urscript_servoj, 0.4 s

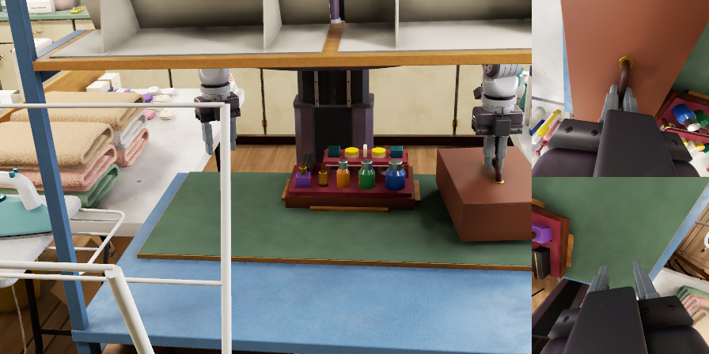R joints 4 21 56 67 0 36 -35, 468 -217 158, 0 0 -100, 52 -86 0, 45. L joints 25 61 0 83 0 37 -18, 498 396 137, -1 0 -100, 12 -99 0, 13. Torso joints 837. Base. Camera 1955 171 750, -90 -17 -40, -16 98 -6
servoj([0.0729, 0.3689, 0.9815, 1.1656, 0.0031, 0.6201, -0.6190]) # right
rq_move(132) # right
servoj([0.4425, 1.0613, -0.0048, 1.4437, -0.0014, 0.6458, -0.3206]) # left
rq_move(221) # left
set_torso([0.837])
set_base([0.000, 0.000, 0.0000])

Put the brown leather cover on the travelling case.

servoj([0.0734, 0.3685, 0.9822, 1.1662, 0.0035, 0.6190, -0.6198]) # right
servoj([0.3851, 0.8281, -0.0069, 1.6128, -0.0036, 0.7089, -0.1072]) # left
rq_move(255) # left
